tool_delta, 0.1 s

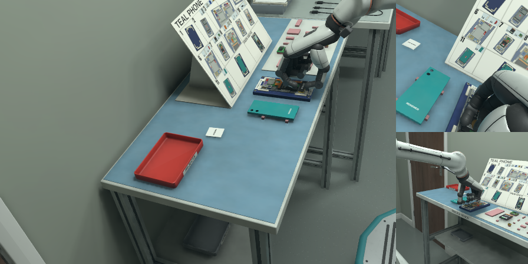R 202 688 996, -7 98 -17, -91 0 42, 6, tips 25 47 155, 25 87 156, 9 62 106, -14 57 94, -31 55 84. Base. Camera 710, -9 63 77, 99 15 0

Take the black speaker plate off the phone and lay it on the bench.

R500500501500499500499t500500500i499500500m499500500r500500500l500500500 B500500500
